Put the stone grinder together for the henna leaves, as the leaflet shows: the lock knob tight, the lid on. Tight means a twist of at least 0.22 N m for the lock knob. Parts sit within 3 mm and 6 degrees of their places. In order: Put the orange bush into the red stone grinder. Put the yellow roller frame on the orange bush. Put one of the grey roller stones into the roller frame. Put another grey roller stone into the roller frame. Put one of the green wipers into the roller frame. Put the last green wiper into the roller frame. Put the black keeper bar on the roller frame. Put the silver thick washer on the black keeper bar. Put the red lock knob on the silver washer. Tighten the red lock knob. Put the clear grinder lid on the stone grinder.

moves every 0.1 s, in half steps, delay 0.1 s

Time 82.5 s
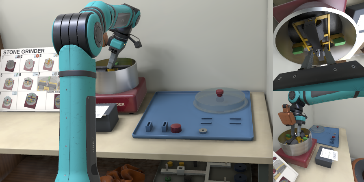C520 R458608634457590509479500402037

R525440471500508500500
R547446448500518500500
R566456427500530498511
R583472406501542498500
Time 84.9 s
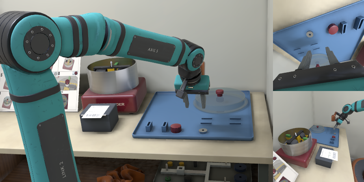C520 R538632550513591539406499534048

R521558475499510498500
R509534490
hold
hold
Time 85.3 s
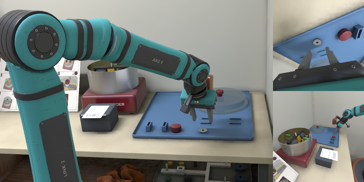C520 R542642546516591538409499540048

hold
R499512498
R497524499499500498500
R497536499
R497538499
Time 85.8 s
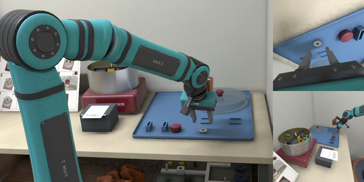C520 R542644546517591538409500540048

R498534496
R498528496
R499516498
R499508498
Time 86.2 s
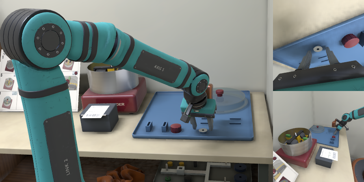C520 R542650546517591538409500540048

R499502498
hold
hold
R499498498500500500460
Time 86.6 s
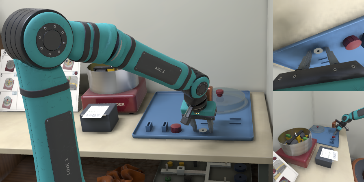C520 R542652546517591538409500540048

R499498498500500500460
R499498498500500500460
hold
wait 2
R497480499
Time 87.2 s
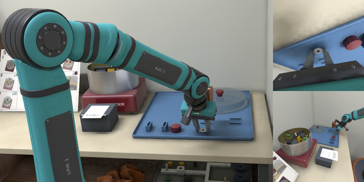C520 R542652546517591538409500540029

R496462502
R489436509
R477418523
R456404545500498500500
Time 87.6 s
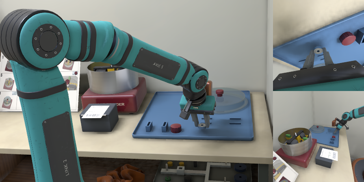C520 R541645547517591537409501540029

R438398563
R423402580501496502500
R416408589501494502500
R410416596
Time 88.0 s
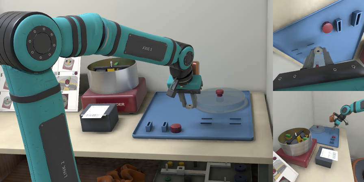C520 R533631556517591537408501540029

R406422598503494501500
R404428600503494501500
R402432602503494501500
R402436603503494501500
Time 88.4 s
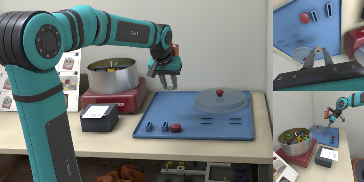C520 R516616575515591538407501536029

R400440605503492501500
R400444606
R398446608501492502500
R397450608
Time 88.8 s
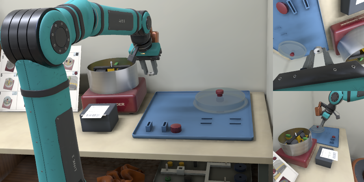C520 R499606593514591539406500533029

R396454608500494500500
R396460608502494499500
R396464610503494501500
R396470611502494501500
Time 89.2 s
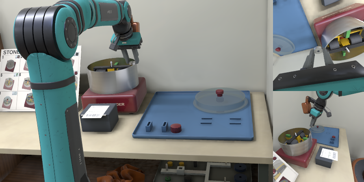C520 R482599611513591539405501530029

R398478607
R408492595502496501500
R424504579
R448516554
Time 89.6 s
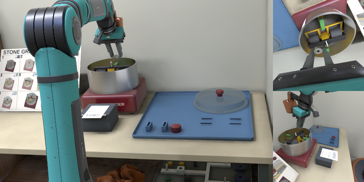C520 R466596629512591540404500528029

R468524534500498500500
R483518513
R493510504
hold
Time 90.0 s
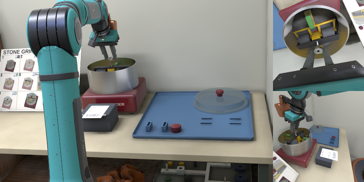C520 R460600635511591540404500527029

hold
R499500498
R499502498502500499500
R499506498
R499510498
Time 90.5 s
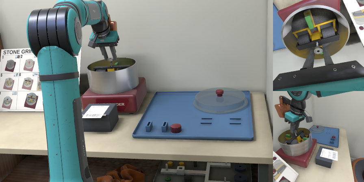C520 R460601635511591540404500527029

R499514496
R499518496
R499520498
R499520498
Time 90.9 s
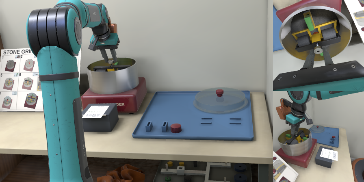C520 R460604635511591541404500527029

R499516498
R499510498
R499506498
R499504498
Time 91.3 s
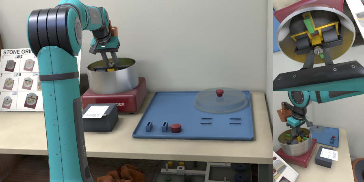C520 R460607635511591541404500527029

hold
hold
hold
R499498498500500500510
R499498498500500500508
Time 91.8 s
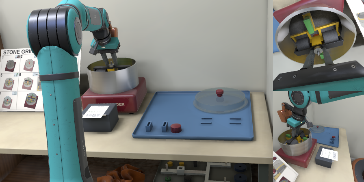C520 R460607635511591541404500527029

hold
hold
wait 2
R499482496
R500466494
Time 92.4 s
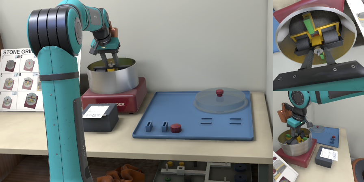C520 R460607635511591541404500527037

R508452483
R521450468498496501500
R538458441496490501500
R557468415492484502519
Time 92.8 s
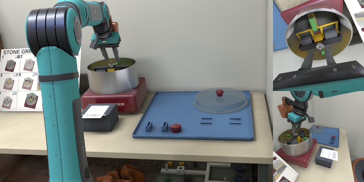C520 R462600632511591540403500526037

R572482395488476503500
R580492383486472503500
R584506376482466501500
R584516374482464500500
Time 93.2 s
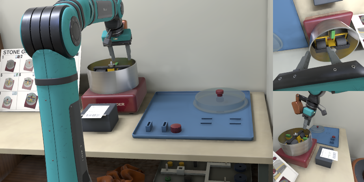C520 R474598615504593536401500512056

R584524373480462500500
R585532374480460499500
R584538374478460497500
R583544377478458496500
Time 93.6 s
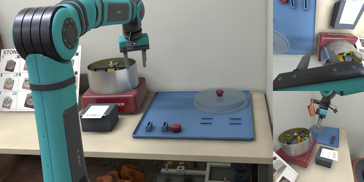C520 R489602594497597525401500489056

R583552379479458495500
R580560380479460494500
R580570385481462493500
R575580390482464492500
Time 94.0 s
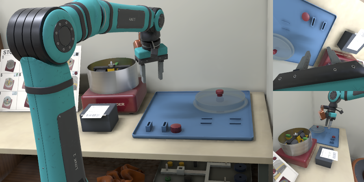C520 R503612574495599513406500466056

R571594399482466491500
R561602411485468491500
R548604430486474493500
R533600452490480494500
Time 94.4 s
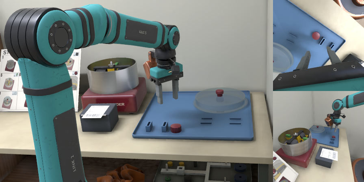C520 R515628557498600504415500448056

R518582471
R508562484
R503532492
hold
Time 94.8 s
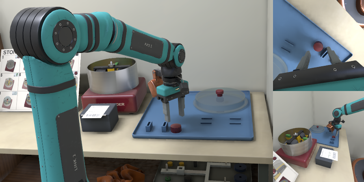C520 R518641553499600500418499442056

hold
R498498499
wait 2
R500510497
R500524497501498498500
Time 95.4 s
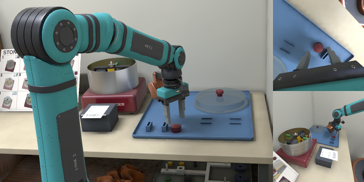C520 R518642553500600500418500442056

R500536497
R500538497
R500532497
R500526497
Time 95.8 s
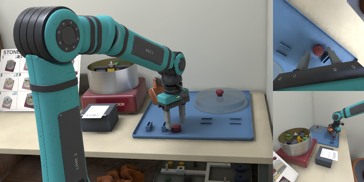C520 R518648552500600500419500442056

R498516499
R498508499
R498502499
hold
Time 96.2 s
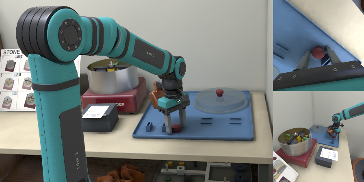C520 R518652553500600500419500442056

R498498499500500500460
R498498499500500500460
R498498499500500500460
R500498497500500500490
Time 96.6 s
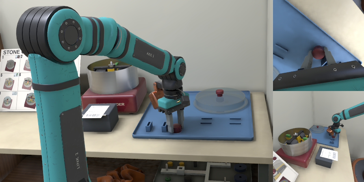C520 R518652553500600500419500442037

R500496497500500500490
R500496497500500500490
hold
R498498499
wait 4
R498480499
R498460499
R494432505500494500500
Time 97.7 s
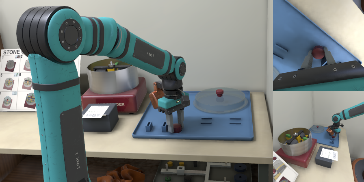C520 R518651553500600500419500442037

R488412513500484500500
R476396530500468500500
R466390544500454500500
R455394556500446500500
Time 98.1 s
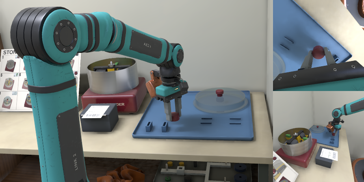C520 R517638555500600500424500435037

R451404564500442500500
R450418567500442500500
R448428567501440502500
R448436568501440502500
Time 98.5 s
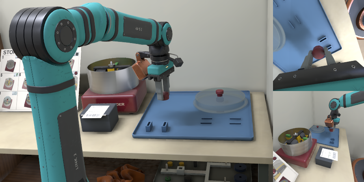C520 R509622565501600500449500414037

R448442567501440502500
R449448568500442500500
R448452568500442500500
R448454569500442500500
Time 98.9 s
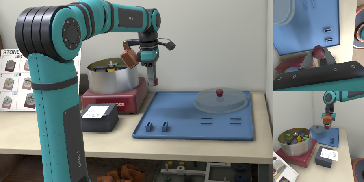C520 R501612577500600500482500402037

R447458570500440502500
R447460571500440502500
R446462570500440500500
R445464572500442500500
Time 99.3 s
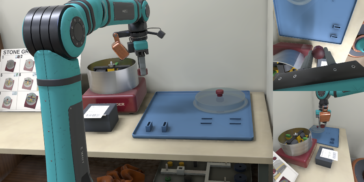C520 R492605589500600500517500401037

R443466574500442500500
R442468577500442500500
R439470580502440501500
R436472583502440501500
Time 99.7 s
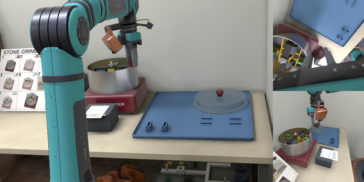C520 R483599602500600499549499413037

R432476587502440501500
R429482594500442500500
R426488599500444500500
R429500593500452500500
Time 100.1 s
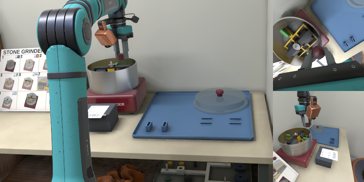C520 R472596617500600500577500436037

R439512580501464502500
R456524555501478502500
R472528533
R487522513
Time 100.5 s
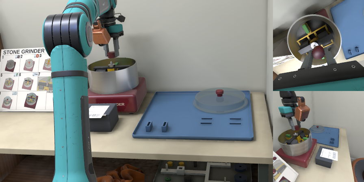C520 R461597632500600499590500456037

hold
hold
hold
R499500498502500499500
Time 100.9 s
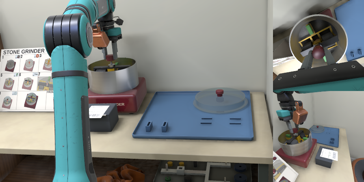C520 R460600634499600500590500457037

R499502498
R499506498501500497500
R499508498
R497512499
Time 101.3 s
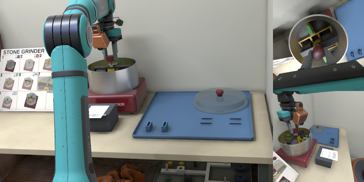C520 R460601634500600500590500457037

R497514499
R498512496
R498508496
R498504496
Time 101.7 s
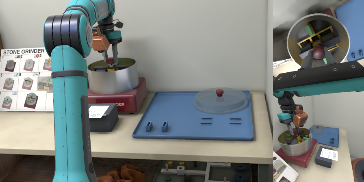C520 R460604634501600500590499457037

R499500498
R499500498
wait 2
R499500498502546499500
R499500498502592499500
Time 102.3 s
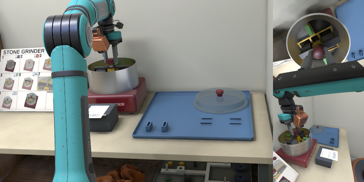C520 R460604634500600500590500456037

R499500498502628499500
R499500498500638500500
R498500499500642500500
R499500497500642500500
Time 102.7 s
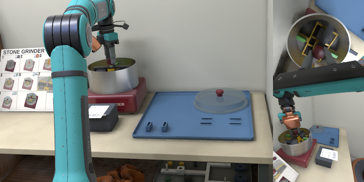C520 R460604634501600500540500408037

R499500497500642500500
R498500498500642500500
R498500498500642500500
R499500498500642500500
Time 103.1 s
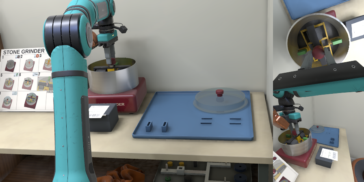C520 R460604634500600499460500409037

R499500498500642500500
R499500499500642500500
R498500499500642500500
R499500497500642500500
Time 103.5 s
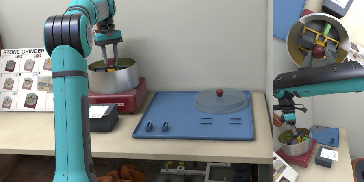C520 R460604634500600499405499468037

R498500498500642500500
R498500498500642500500
R498500498500642500500
R499500498500642500500
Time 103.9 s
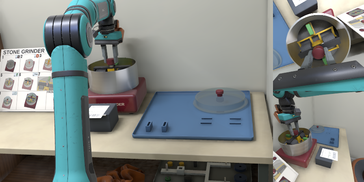C520 R460604634499600500412499548037

R499500498500642500500
R499500499500642500500
R498500499500642500500
R498500499500642500500
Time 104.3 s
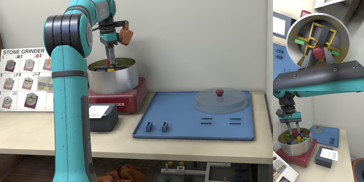C520 R460605634499600500476500597037

R498500498500642500500
R498500498500642500500
R499500498500642500500
R499500498500642500500
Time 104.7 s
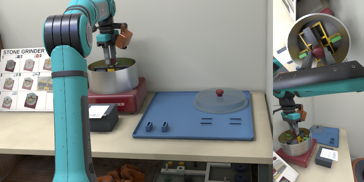C520 R460605634500600501555500583037

R499500498500642500500
R498500499500610500500
R498500499500564500500
R499500498500526500500
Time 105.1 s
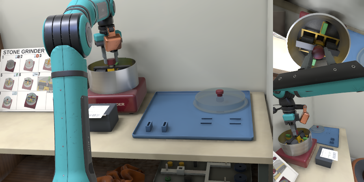C520 R460605634500600501597500524037

hold
hold
hold
R498500498500500500510
R498500498500500500508
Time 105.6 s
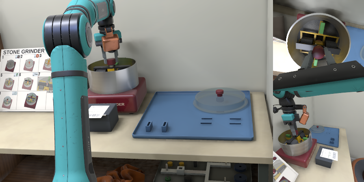C520 R460605634500600501598500518037

hold
hold
R498496498500486500500
R498498498500448500500
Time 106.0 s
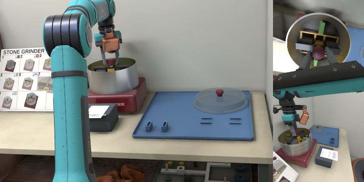C520 R460605634500600501598500518045

R498498498500406500500
R499498498500378500500
R498496499500366500500
R498496499500364500500
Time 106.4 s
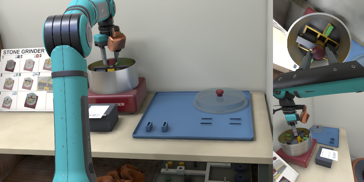C520 R460605634500600500581500558045

R499496499500364500500
R499498498500364500500
R499498496500364500500
R499498496502364500500
